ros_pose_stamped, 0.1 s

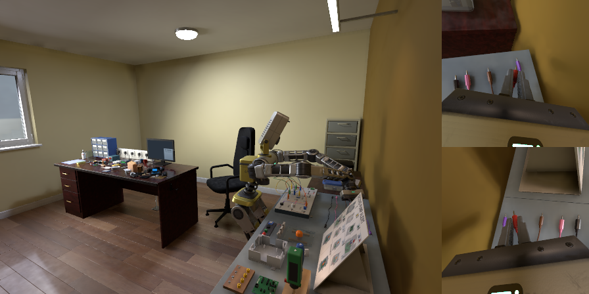R 623 -208 104, 29 -60 -74, -93 -35 -8, 10. L 633 203 86, 31 61 -73, 91 -41 5, 11. Base. Camera 503 -1554 671, -46 87 -17, 89 46 -2
right_pose: {position: {x: 0.6228, y: -0.2085, z: 0.1043}, orientation: {x: 0.760, y: -0.541, z: 0.314, w: 0.174}}
right_gripper: {position: 0.0102}
left_pose: {position: {x: 0.6328, y: 0.2032, z: 0.0859}, orientation: {x: -0.777, y: -0.513, z: -0.318, w: 0.180}}
left_gripper: {position: 0.0106}
base: {forward: 0.0000, left: 0.0000, turn_left: 0.000}

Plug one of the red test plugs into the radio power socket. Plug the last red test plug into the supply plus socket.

right_pose: {position: {x: 0.6069, y: -0.1821, z: 0.1527}, orientation: {x: 0.799, y: -0.537, z: 0.262, w: 0.069}}
right_gripper: {position: 0.0003}
left_pose: {position: {x: 0.6282, y: 0.1943, z: 0.1273}, orientation: {x: -0.821, y: -0.500, z: -0.263, w: 0.085}}
left_gripper: {position: 0.0000}
base: {forward: -0.0001, left: 0.0000, turn_left: 0.000}
